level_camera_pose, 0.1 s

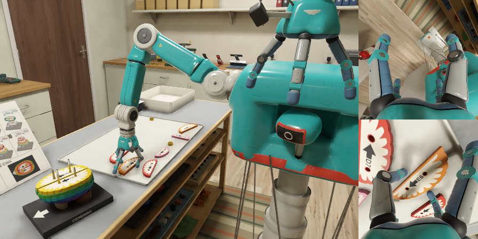R -200 532 924, -1 100 1, -91 -1 41, 61, tips 0 -37 123, 96 0 108, 0 38 123, -97 0 108. L 190 92 405, 0 100 0, -89 0 45, 126, tips 0 73 123, 73 0 123, 0 -73 123, -73 0 123. Base. Camera 550, 0 35 94, 100 -1 0
R450633481499600501409499541061t500500500i500500500m500500500r500500500 L547523351500600500411500545126t500500500i500500500m500500500r500500500 B500500500

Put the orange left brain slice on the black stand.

R450633481499600501409498541060t500502500m500498500
